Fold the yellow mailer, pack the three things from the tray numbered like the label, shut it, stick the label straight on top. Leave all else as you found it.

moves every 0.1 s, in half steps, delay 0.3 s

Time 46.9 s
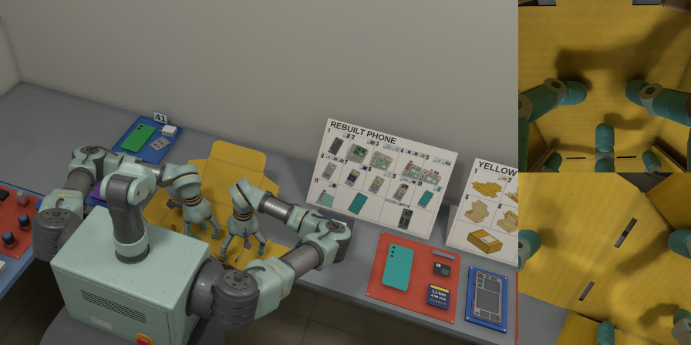C544 R506830504500600500406500535115t500435647i556533646m443535646e563768462 L477831516521597494485510598040t500528645i522487645m474485647e395769525

R589460468508500521500i501500500m500498500
R579464470507504529500i500499500m501498500
R551476479503514532500i498498500m502498500
R521484492496524533500e529514445
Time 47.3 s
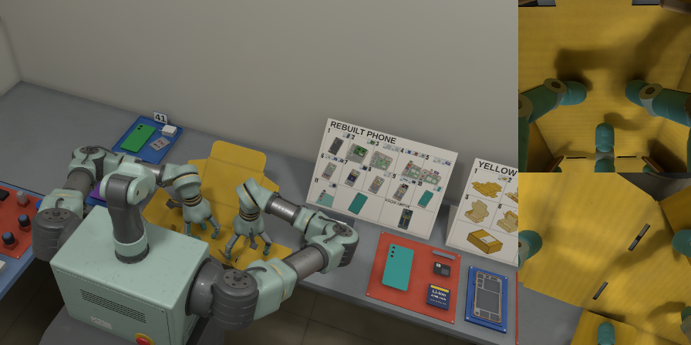C544 R512827502497600501406496535116t500436647i558535646m442535646e567767458 L477831516521597494485510598040t500528645i522487645m474485647e395769525

R504492500492528533500
R498494504489530534500m501499500
R497494503491530535500
R495494502491532535500
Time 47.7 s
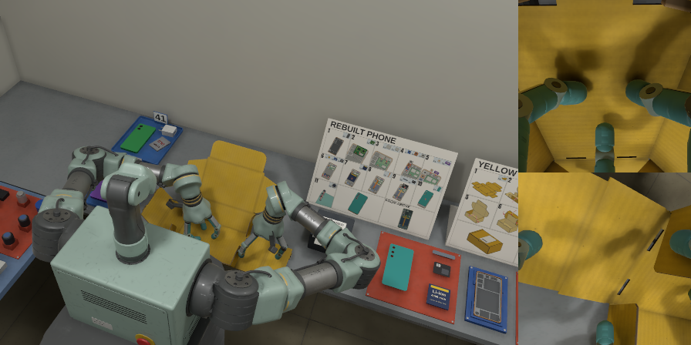C544 R520823498478598504412479542113t500436647i556533646m444533646e577767443 L477831516521598494485510598040t500528645i522487645m474485647e395769525

R493494501491532535500
R493496501491530535500
R490496502491530535500
R489496504491530535500
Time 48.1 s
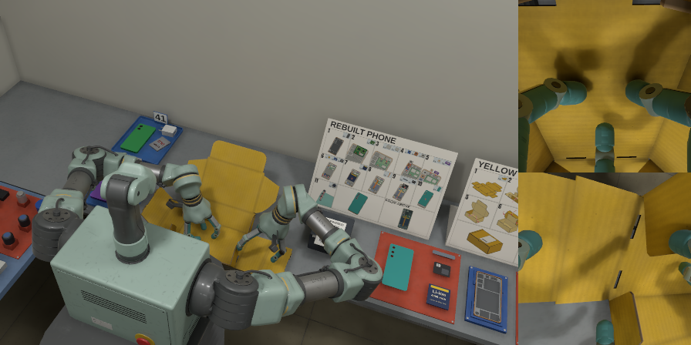C544 R519822499460591504427465558112t500436647i556533646m444532646e578772437 L477831516521598494485510598040t500528645i522487645m474485647e395769525

R489496504489530534500
R490496502489530534500
R488496501491530535500
R488494501491532535500
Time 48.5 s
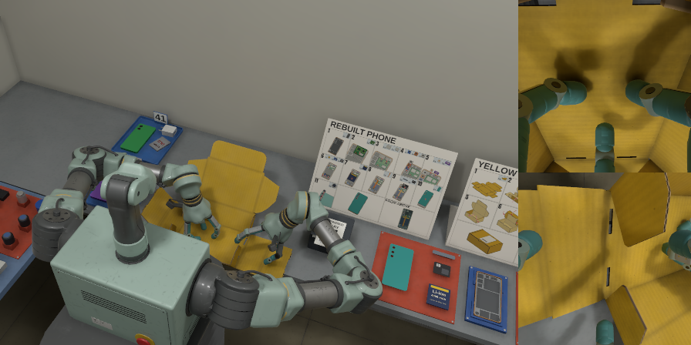C544 R517821500443582508446456572112t500436647i556533646m444532646e578777431 L477831516521598494485510598040t500528645i522487645m474485647e395769525

R488494501491532535500
R488496503491530535500
R488496503491530535500
R488496503491530535500
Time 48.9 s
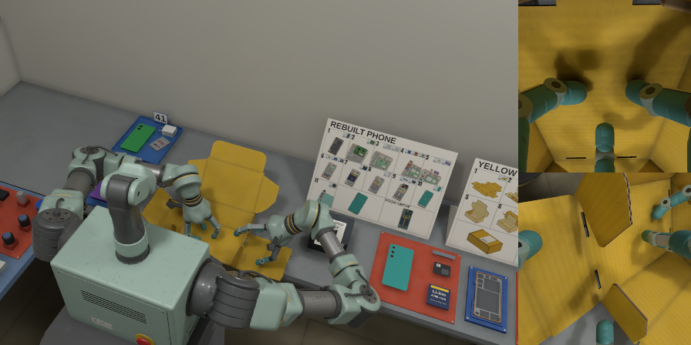C544 R515820500431571513467452581112t500436647i556533646m444532646e577784426 L477831516521598494485510598040t500528645i522487645m474485647e395769525

R488496501491530535500
R489496500491526529500
hold
hold
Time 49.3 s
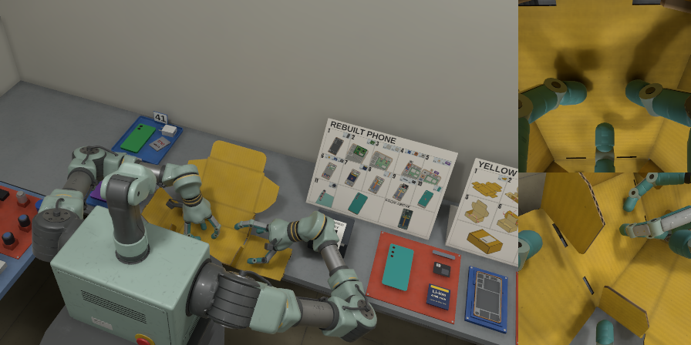C544 R513819501420555525495453588112t500436647i556533646m444532646e575790419 L477831516521598494485510598040t500528645i522487645m474485647e395769525

hold
hold
hold
hold
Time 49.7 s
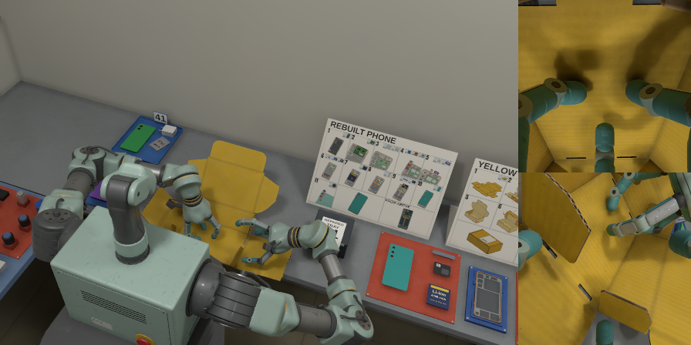C544 R512819502417547531508456589112t500436647i556533646m444532646e573794415 L477831516521598494485510598040t500528645i522487645m474485647e395769525

R497500501
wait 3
R498498499t500499500
Rt500492499i506503500m494503500
Rt500476495i520511496m480511496
Rt500465487i530517489m469518489
Rt500466483i531518484m469518484
Rt500479486i521512486m479512486
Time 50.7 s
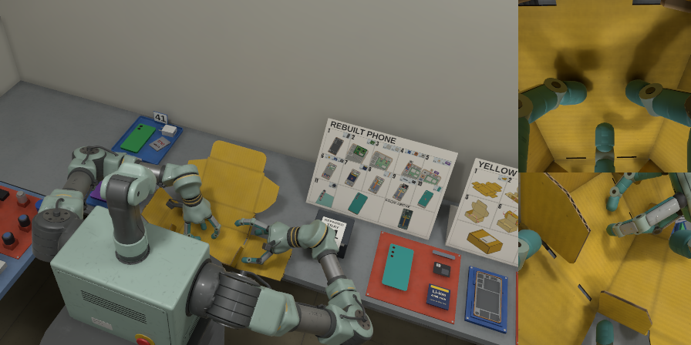C544 R511819502417547531508456589116t500434646i557533646m443533646e573794415 L477831516521598494485510598040t500528645i522487645m474485647e395769525

Rt500489492
Rt500494494
Rm498501498
R496500500
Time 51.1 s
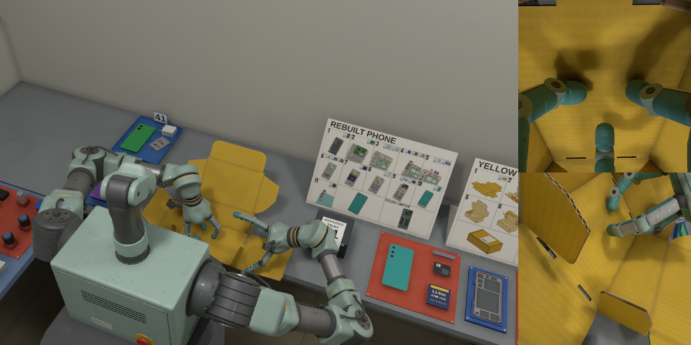C544 R511819502417547531508456589142t500397633i591553632m409553633e573794415 L477831516521598494485510598040t500528645i522487645m474485647e395769525

R481508509
R462518516
R449520521
R447516520
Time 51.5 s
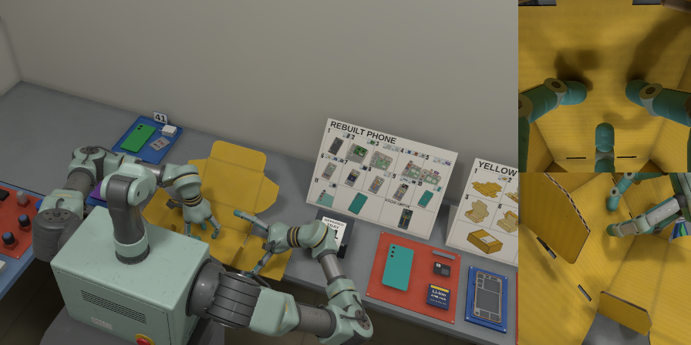C544 R511819502417547531508456589142t500391627i594554630m405555629e573794415 L477831516521598494485510598040t500528645i522487645m474485647e395769525

R452508518
R458504516i500500501
R470498508t500503502i496498504m504498504
R485494504i497498502m503498502
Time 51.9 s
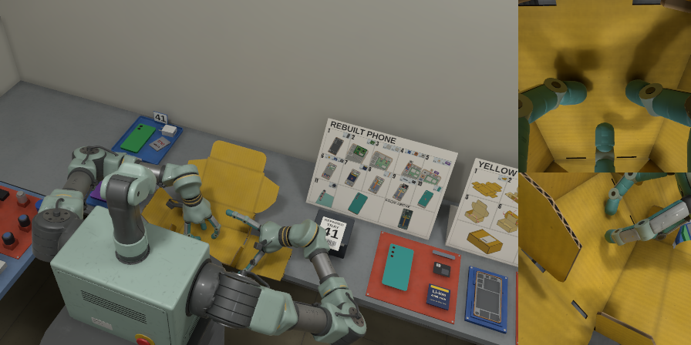C544 R504822505417547530508456589142t500391627i594554630m404555628e570798419 L477831516521598494485510598040t500528645i522487645m474485647e395769525

R496492498t500501501i499499501m502499502
R499490497t500503502i497498502m505497504
R499490497
R499488497t500504503i496498504m506497505
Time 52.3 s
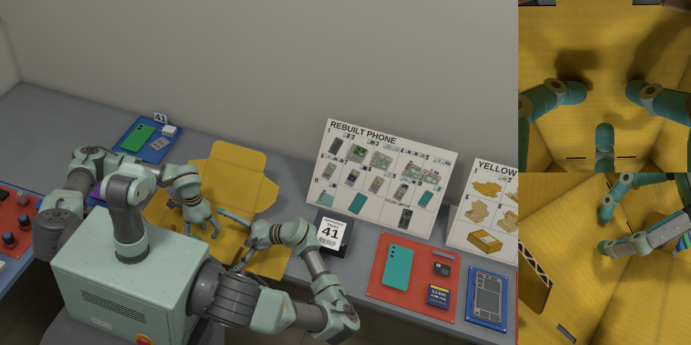C544 R499823507417547531508456589142t500393629i592553632m406554630e567799422 L477831516521598494485510598040t500528645i522487645m474485647e395769526

R499488497t500505503i496498503m506498504
R499486497t500505503i495497503m507498504
R501484498t500505503i495497503m507498505
R501482498t500508506i492495504m510496506
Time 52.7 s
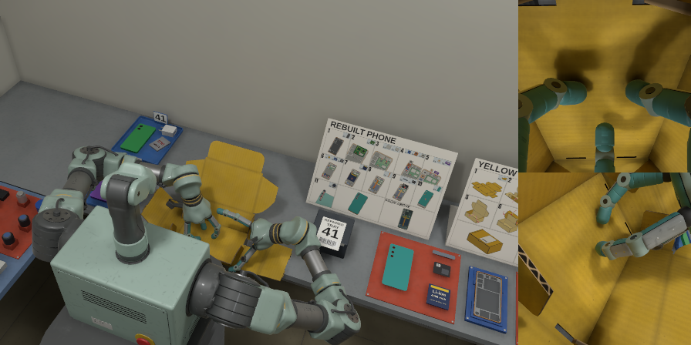C544 R499822507417547531508456589142t500395630i589551634m408552632e568799422 L477831516521598494485510598040t500528645i522487645m474485647e395769525

R501482498i492496504m511495506
R501484498t500508505i492495504m511495506
R501488498t500509506i491495504m512494507
Rt500509505i492495503m512494506 L499510493
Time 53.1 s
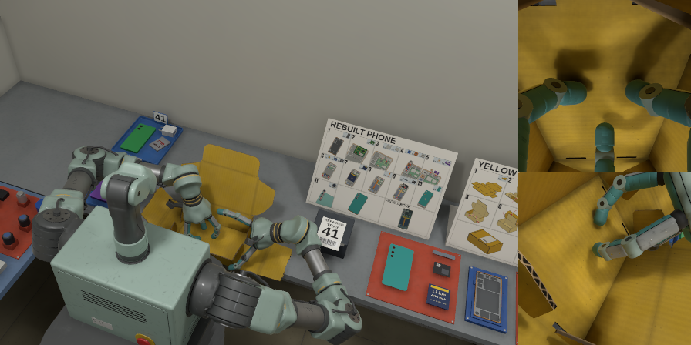C544 R499820506417547531508456589142t500399633i583548638m412550635e568798421 L477831516521598494485510598040t500528645i522487645m474485647e395769525

Rt500514508i488493506m516492509 L500492491
Rt500510506i495497503m511494506 L498466490
Rt500507505i500500502m506496505 L486432496496498498500
Rt500503502i505503499m501496502 L473402506498492499500t500501501
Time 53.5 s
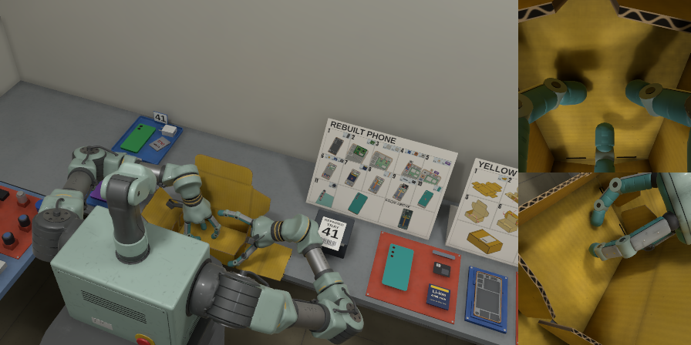C544 R500818506417547531508456589142t500407638i572541643m420545640e569797421 L477831516521598494485510598040t500528645i522487645m474485647e395769525

Rt501502501i506503498m499497501 L467394509494476499500
Rt501501501i505503498m499497501 L470398508488458501500
Rt501501500i504503498m499498500 L473408507484442502500
Rt500501500i504502498 L470414508482436501500
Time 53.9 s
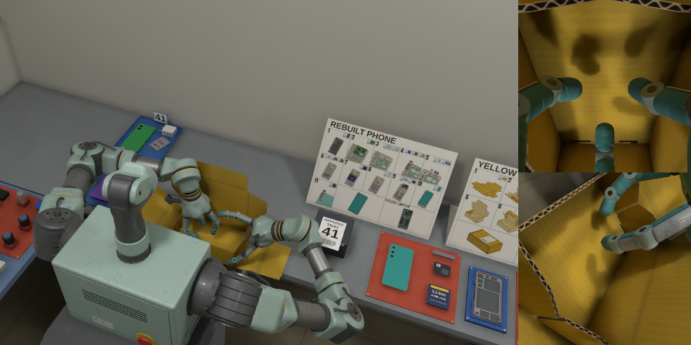C544 R500818507417547530508456590142t500411643i569540646m425545643e569797421 L476823515521597492483511598045t500531646i526485647m474485647e393764527

L457426514482436501500
Rt500500501i502501499m501499501 L439438519482438501500
L410456530482442501500
Ri501501499 L384474540481446498500
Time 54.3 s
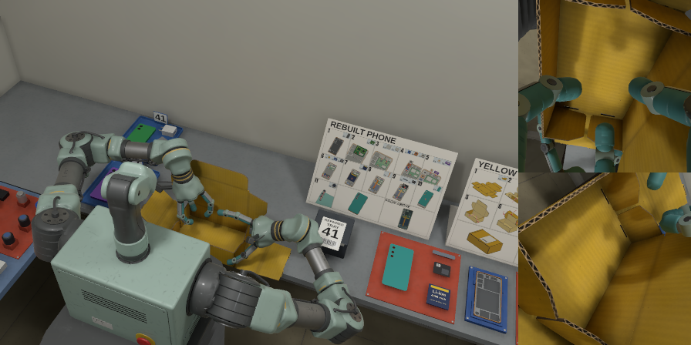C544 R500818506417547530508456589142t500411642i574543644m422545642e569797421 L471807517523597492457518588045t500531647i526485647m474485647e388758528

Rt500501500i501501499 L365490547481448498500
Rm501499500 L357498550480448495500
L360504549480450495500
L367514548479456488500
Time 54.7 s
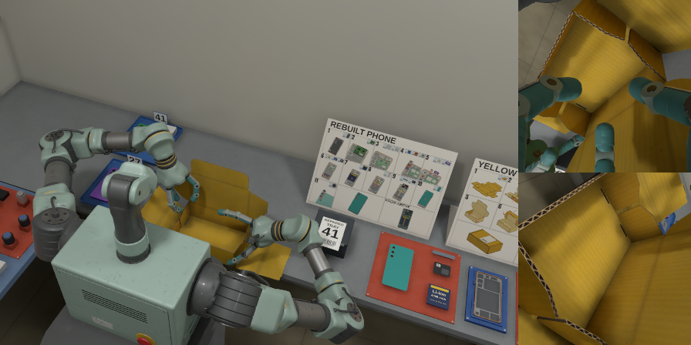C544 R500818506417547530508456589142t500409642i576544643m422546642e569797421 L458799521526596490429526566045t500531647i526485647m474485647e374756525

L386540539477472474500
L410564530476486456500t500501500i502499500m499499500
L449582517477496444500
L485584504479498440500t500503500i503498500m497498500
